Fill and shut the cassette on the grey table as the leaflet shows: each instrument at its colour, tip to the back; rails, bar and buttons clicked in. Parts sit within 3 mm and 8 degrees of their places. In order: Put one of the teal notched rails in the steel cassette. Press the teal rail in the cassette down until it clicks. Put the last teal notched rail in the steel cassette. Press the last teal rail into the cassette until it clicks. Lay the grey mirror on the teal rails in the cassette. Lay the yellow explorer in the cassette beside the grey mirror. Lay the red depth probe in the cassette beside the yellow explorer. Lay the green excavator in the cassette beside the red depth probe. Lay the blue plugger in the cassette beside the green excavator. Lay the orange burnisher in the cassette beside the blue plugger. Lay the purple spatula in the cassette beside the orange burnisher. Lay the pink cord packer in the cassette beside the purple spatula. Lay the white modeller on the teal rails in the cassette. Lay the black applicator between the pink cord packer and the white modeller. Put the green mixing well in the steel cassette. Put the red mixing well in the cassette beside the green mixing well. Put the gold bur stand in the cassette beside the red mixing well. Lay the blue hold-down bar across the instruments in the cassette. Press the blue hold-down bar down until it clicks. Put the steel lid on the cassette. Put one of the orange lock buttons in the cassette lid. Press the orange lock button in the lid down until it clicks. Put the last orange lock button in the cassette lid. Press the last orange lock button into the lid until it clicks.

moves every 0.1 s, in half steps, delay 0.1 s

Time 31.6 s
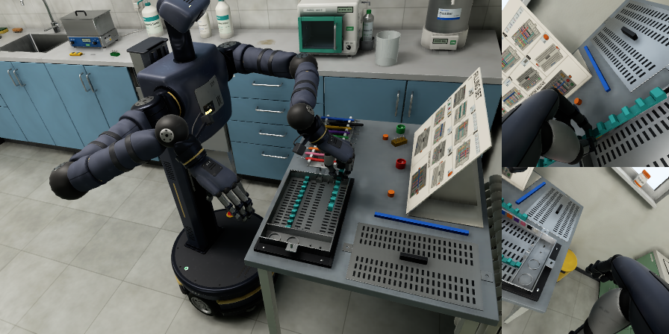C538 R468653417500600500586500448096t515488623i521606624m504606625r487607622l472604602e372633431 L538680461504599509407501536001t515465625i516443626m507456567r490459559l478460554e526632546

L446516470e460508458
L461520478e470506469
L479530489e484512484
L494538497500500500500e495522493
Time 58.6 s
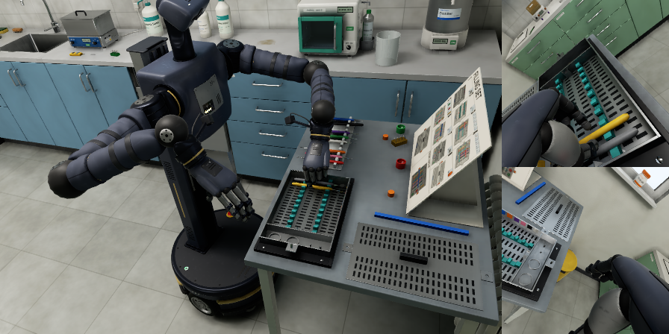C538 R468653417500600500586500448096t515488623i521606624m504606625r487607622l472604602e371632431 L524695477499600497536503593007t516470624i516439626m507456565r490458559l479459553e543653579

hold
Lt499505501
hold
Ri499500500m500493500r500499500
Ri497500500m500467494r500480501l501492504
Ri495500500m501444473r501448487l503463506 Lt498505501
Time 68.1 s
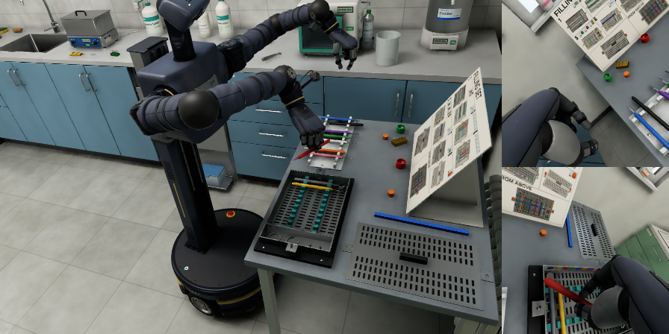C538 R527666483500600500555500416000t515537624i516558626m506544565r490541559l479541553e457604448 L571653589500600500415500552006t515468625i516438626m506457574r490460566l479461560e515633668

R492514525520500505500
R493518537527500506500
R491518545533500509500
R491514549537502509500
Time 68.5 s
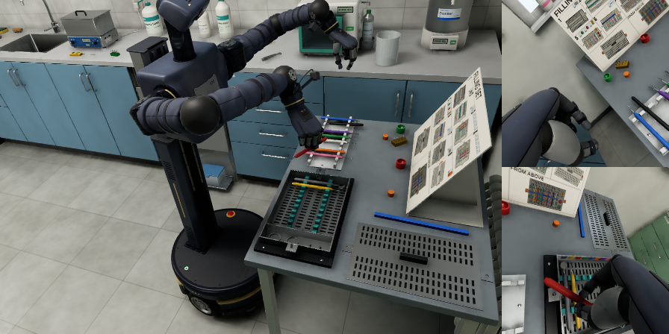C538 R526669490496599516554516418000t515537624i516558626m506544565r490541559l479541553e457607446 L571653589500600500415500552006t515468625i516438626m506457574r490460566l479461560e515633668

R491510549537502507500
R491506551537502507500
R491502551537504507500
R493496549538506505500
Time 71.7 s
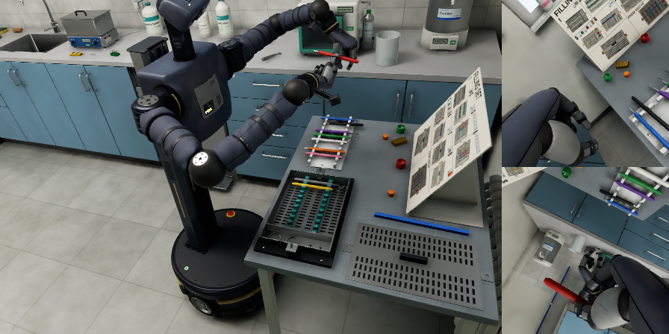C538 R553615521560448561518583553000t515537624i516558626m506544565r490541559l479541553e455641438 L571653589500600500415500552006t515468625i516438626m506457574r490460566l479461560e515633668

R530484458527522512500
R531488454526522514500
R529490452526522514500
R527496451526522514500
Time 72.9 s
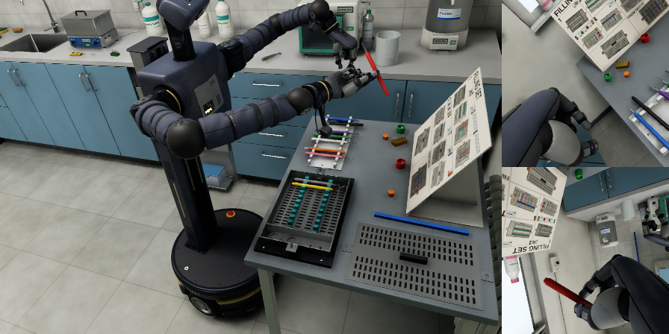C538 R570617487591460495527552581000t515537624i516558626m506544565r490541559l479541553e448616436 L571653589500600500415500552006t515468625i516438626m506457574r490460566l479461560e515633668

R509530453523522522500
R505532454523520522500
R503534454523518524500
R500538458523518524500
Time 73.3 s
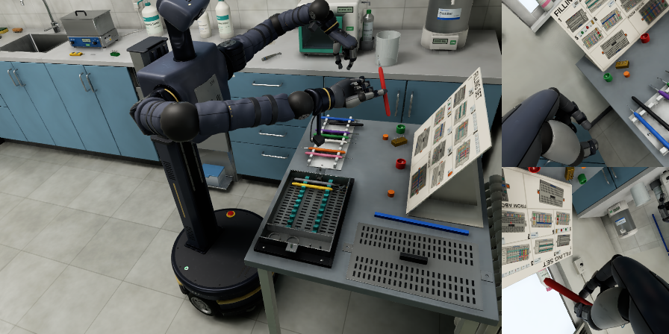C538 R572624476594478475533542584000t515537624i516558626m506544565r490541559l479541553e447606439 L571653589500600500415500552006t515468625i516438626m506457574r490460566l479461560e515633668

R498540461523518524500
R495542465523518526500
R493542467523516526500
R488544470523516526500
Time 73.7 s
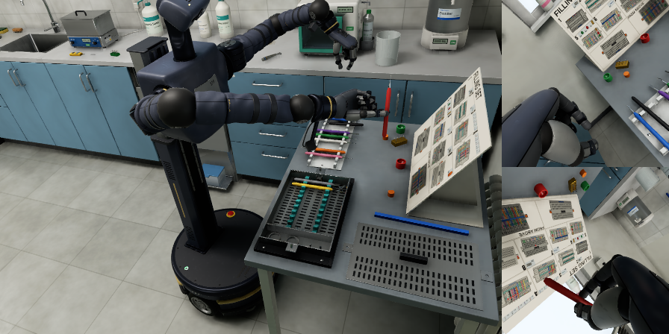C538 R571636466591504459537533587000t515537624i516558626m506544565r490541559l479541553e446597444 L571653589500600500415500552006t515468625i516438626m506457574r490460566l479461560e515633668

R486546472523516526500
R481548477522514527500
R479548481522514527500
R478546483522512527500
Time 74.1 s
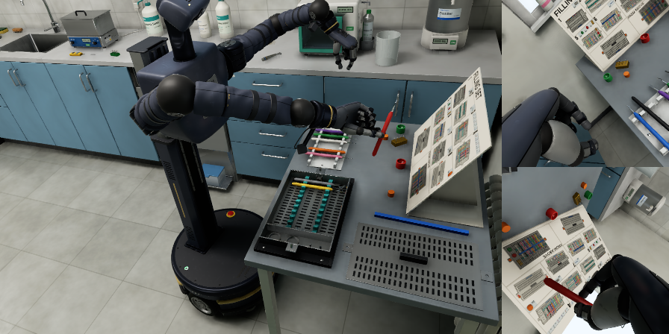C538 R567647460583529452541526587000t515537624i516558626m506544565r490541559l479541553e447592448 L571653589500600500415500552006t515468625i516438626m506457574r490460566l479461560e515633668

R475546488522512529500
R471546492522510529500
R468544495522508529500
R466542499522508529500e503494507
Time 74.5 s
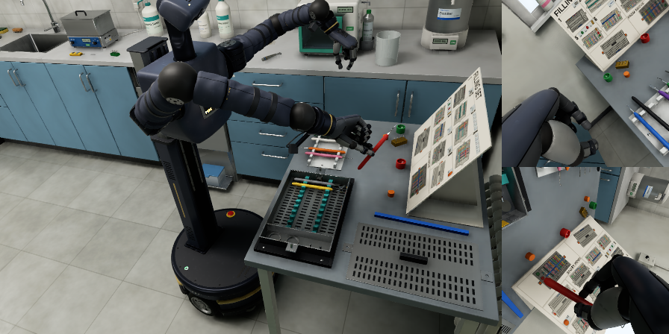C538 R560658458570555454543520588000t515537624i516558626m506544565r490541559l479541553e449587453 L571653589500600500415500552006t515468625i516438626m506457574r490460566l479461560e515633668

R464540501522508529500e499504494
R461538502522508529500e497508492
R461536506522506529500e497508492
R458532512524504530500e497508492
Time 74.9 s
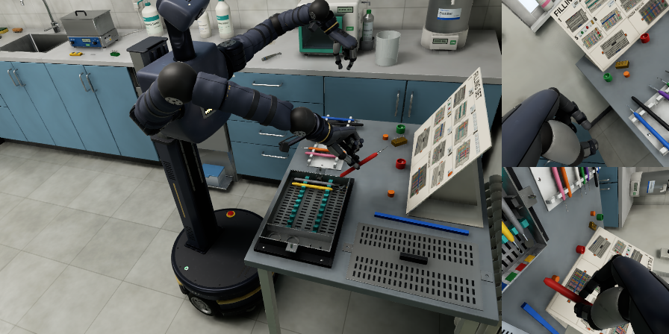C538 R551668459553575461544515589000t515537624i516558626m506544565r490541559l479541553e448588451 L571653589500600500415500552006t515468625i516438626m506457574r490460566l479461560e515633668

R458528514524504530500e495510489
R462522515520502527500e494514485
R468516512517500521500e494516483
R481508507510500512500e495510489
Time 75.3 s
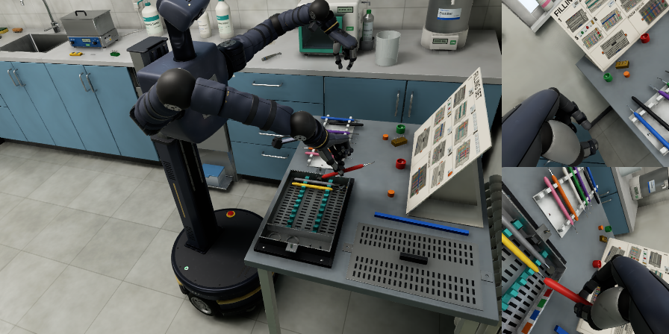C538 R543673462538588472543510590000t515537624i516558626m506544565r490541559l479541553e447590449 L571653589500600500415500552006t515468625i516438626m506457574r490460566l479461560e515633668

hold
hold
R500500500
R498502500
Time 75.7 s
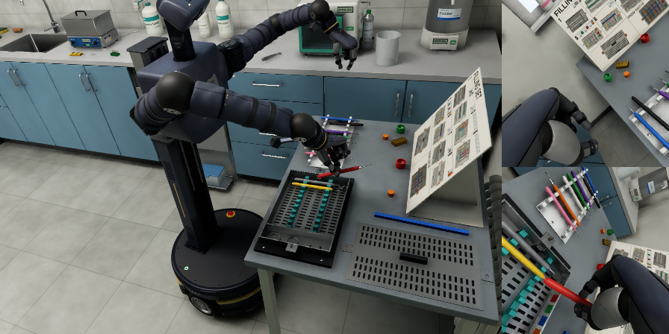C538 R541674463535590475542508590000t515537624i516558626m506544565r490541559l479541553e446592448 L571653589500600500415500552006t515468625i516438626m506457574r490460566l479461560e515633668

R489504505503500505500e495506491
R480508509507500507500e490512484
R470512514510498512500e487518480
R461518517516496518500e488528474
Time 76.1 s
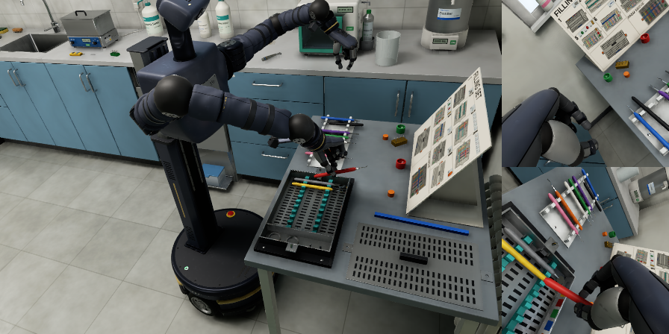C538 R538675465531592478542507590000t515537624i516558626m506544565r490541559l479541553e445593446 L571653589500600500415500552006t515468625i516438626m506457574r490460566l479461560e515633668

R454524522521496523500e488536470
R452528521523496526500e488546468
R457534520523496526500e492556469
R463538517521498525500e498560471
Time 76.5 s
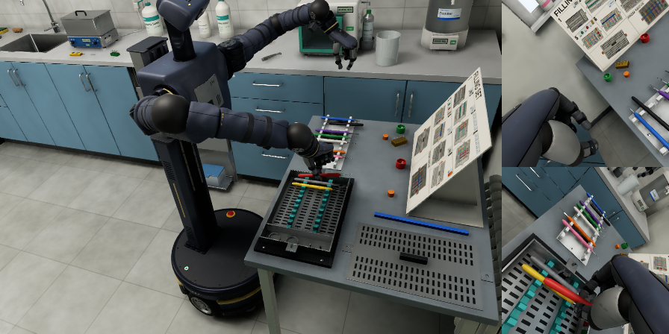C538 R527681470515599494538500592000t515537624i516558626m506544565r490541559l479541553e443601440 L571653589500600500415500552006t515468625i516438626m506457574r490460566l479461560e515633668

R474544510515498520500e505558479
R487546504510498514500e506554485
R496538501e509536493
R498526502504500501500
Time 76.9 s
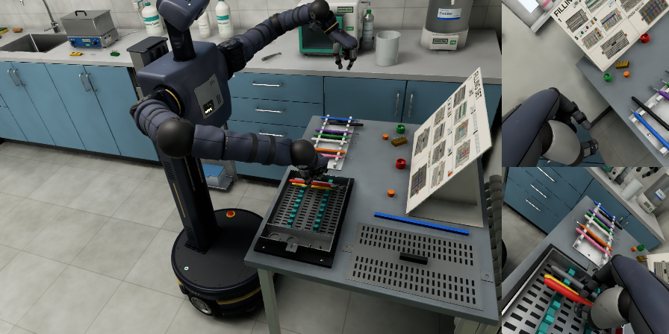C538 R522691472502600504537495593000t515537624i516558626m506544565r490541559l479541553e444615434 L571653589500600500415500552006t515468625i516438626m506457574r490460566l479461560e515633668

R500514502
R500504500500500500500
hold
hold
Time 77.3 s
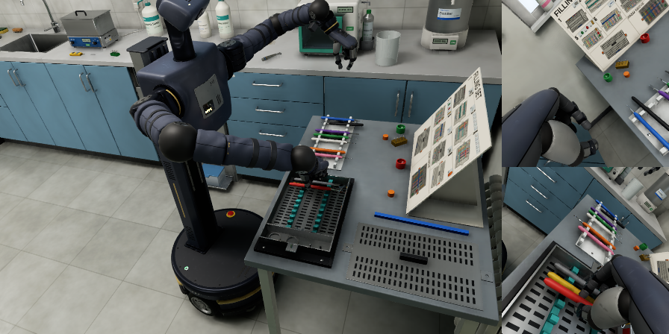C538 R522693472502600505537495593000t515537624i516558626m506544565r490541559l479541553e444616434 L571653589500600500415500552006t515468625i516438626m506457574r490460566l479461560e515633668

R502506498500502500500
R502512498500504500500
R502514498500504500500
R500510500
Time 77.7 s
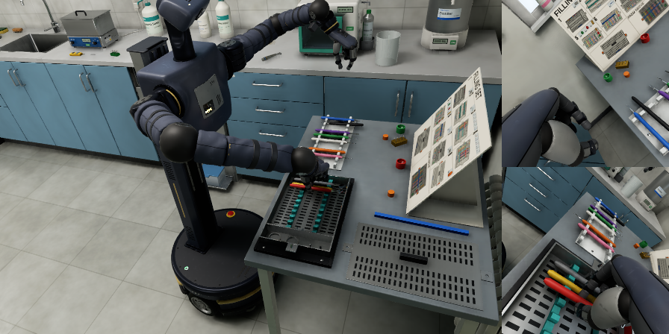C538 R523695472502600505539495592000t515537624i516558626m506544565r490541559l479541553e444617434 L571653589500600500415500552006t515468625i516438626m506457574r490460566l479461560e515633668

R500508500t502508498i501493498r499501499l500500499
R500506500t502506499i501495499
Rt500502500i500498500r500500499l501500500
Rt499499500i500501500r501499501l500500501
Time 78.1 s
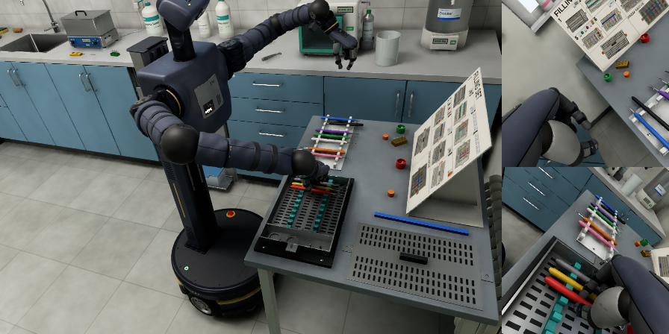C538 R523697472502600505540495592000t515537625i516559626m506544565r490542558l478541553e445618434 L571653589500600500415500552006t515468625i516438626m506457574r490460566l479461560e515633668

Rt500498499i500502499
Rt500497499i500503499
Rt500497500i499503500
Rt500498500i499503500
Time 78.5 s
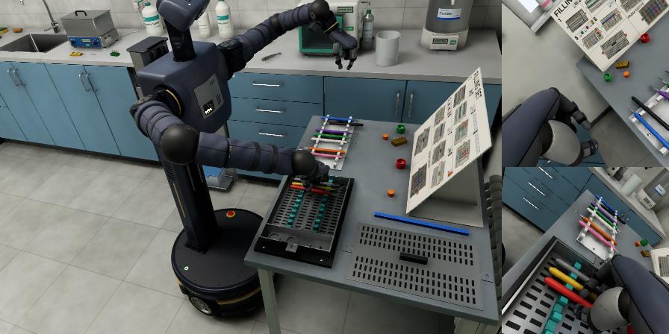C538 R523697472502600505540495592003t515534624i516560625m506544565r491541559l478541554e445618434 L571653589500600500415500552006t515468625i516438626m506457574r490460566l479461560e515633668

Ri499503501
Ri499504501
hold
R500498502i499504501
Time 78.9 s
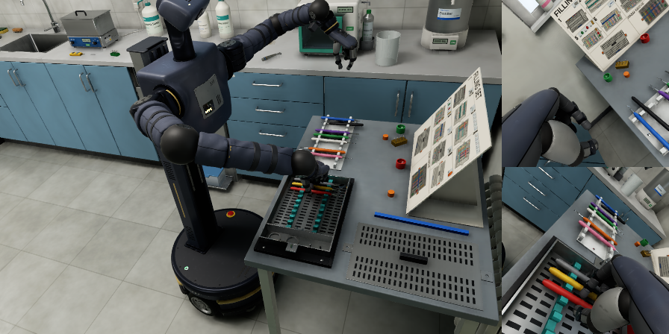C538 R523697472502600505540495592005t515533624i516560625m506544565r491541559l478541554e445618434 L571653589500600500415500552006t515468625i516438626m506457574r490460566l479461560e515633668

R500496502
R500494500i499505500
R500496500
hold
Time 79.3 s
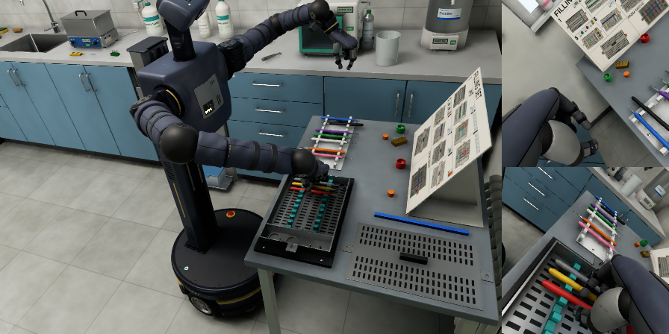C538 R523696472502600505539495592006t515533624i515563625m506544565r491541559l478541554e444617434 L571653589500600500415500552006t515468625i516438626m506457574r490460566l479461560e515633668

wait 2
Ri500502501
R500492500i500501501
R500478500
R503468507i500499500m500500501
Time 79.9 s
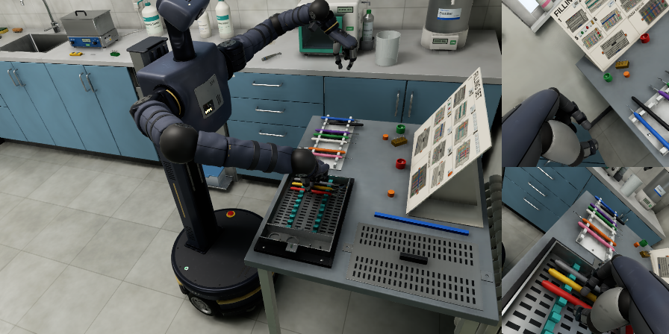C538 R523695472502600505539495592007t515533624i515565626m506544565r491541559l478541554e444617434 L571653589500600500415500552006t515468625i516438626m506457574r490460566l479461560e515633668

R506464515i500497499m500500502r499500502l500500502
R512464532m500498504r499500504
R522470556m500500507l501498503
R531478577498498502500r500501503l501498503
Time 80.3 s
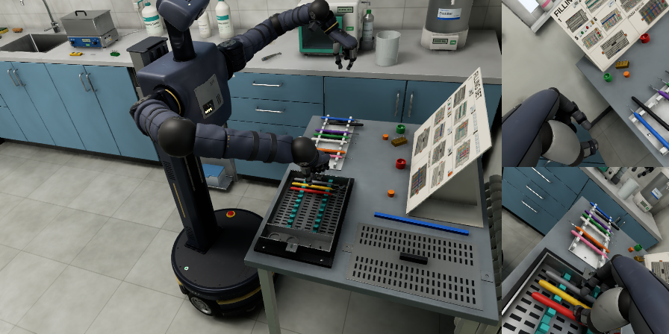C538 R525687477502600505540495592005t515533624i515563625m507543568r490541562l478541555e447611437 L571653589500600500415500552006t515468625i516438626m506457574r490460566l479461560e515633668

R535484592i500499500m500501504r500500502l501499503
R538488599m500500502r500500502
R538492599m500500502l500500502
R539494597498500500500r500499501
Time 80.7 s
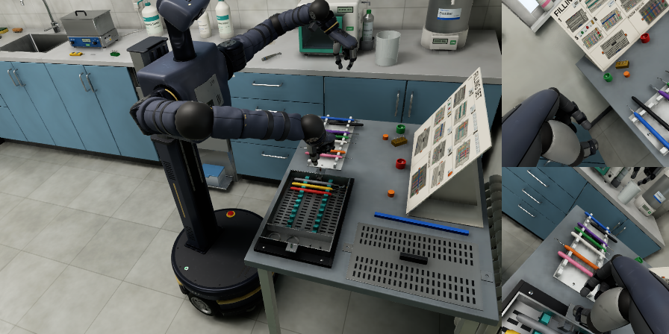C538 R533683498501600504539496592005t515532624i515562625m507543573r490541565l479539559e459607447 L571653589500600500415500552006t515468625i516438626m506457574r490460566l479461560e515633668

R539498597r500499501
R539500597e554508556
R538502599500498500500e552514560
R537504594498498500500e551510568
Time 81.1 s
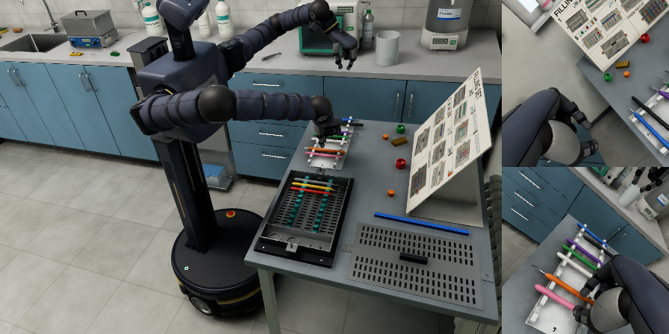C538 R541683519500600503538497592005t515533624i515562625m507544574r490540566l479539560e471608461 L571653589500600500415500552006t515468625i516438626m506457574r490460566l479461560e515633668

R535506590
R531508579e540524556
R525512566e531536539
R519514547e524536528
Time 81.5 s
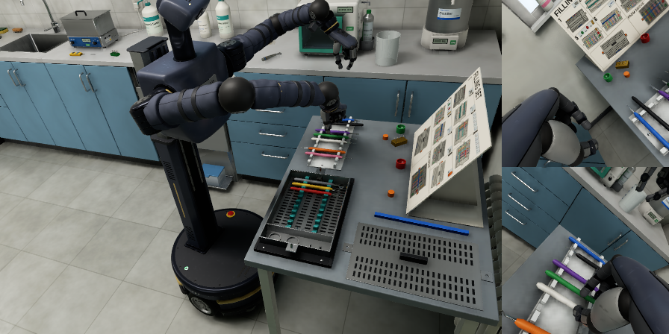C538 R549685538500600502538499593005t515533624i515562625m507544574r490540566l479539560e480613474 L571653589500600500415500552006t515468625i516438626m506457574r490460566l479461560e515633668

R512514530e516528518
R506510517e509518509
hold
hold
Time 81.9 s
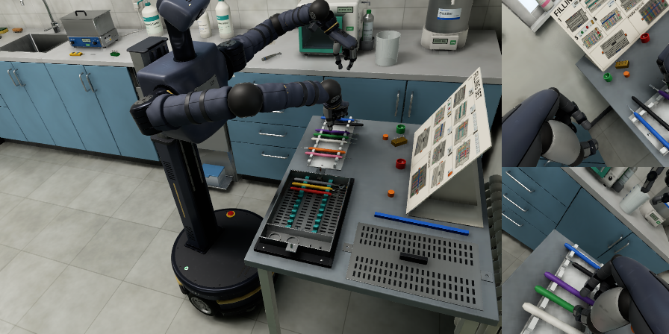C538 R551687544500600502538498593005t515533624i515562625m507544574r490540566l479539560e482617477 L571653589500600500415500552006t515468625i516438626m506457574r490460566l479461560e515633668

hold
R500500498500498500500
hold
hold
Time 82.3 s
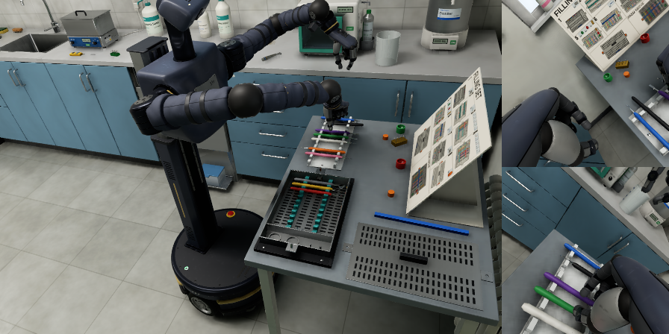C538 R551687544501600502537498593005t515533624i515562625m507544574r490540566l479539560e483617477 L571653589500600500415500552006t515468625i516438626m506457574r490460566l479461560e515633668

R496510499
R494520499e501514494
R496524499e501522492
R496522499e501522492
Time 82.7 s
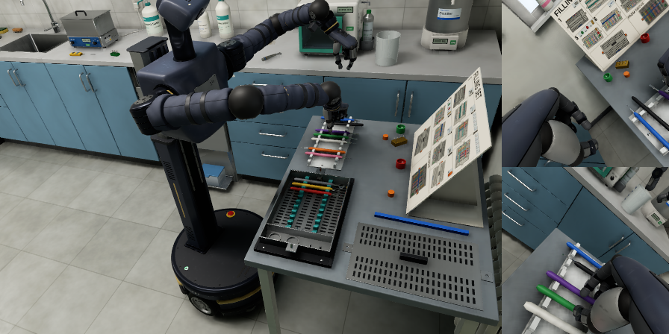C538 R551690544501600502537498593005t515533624i515562625m507544574r490540566l479539560e483620476 L571653589500600500415500552006t515468625i516438626m506457574r490460566l479461560e515633668

R498524500e503522496
R498526500e503524496
R500524500e503526496
R500518500e501520496
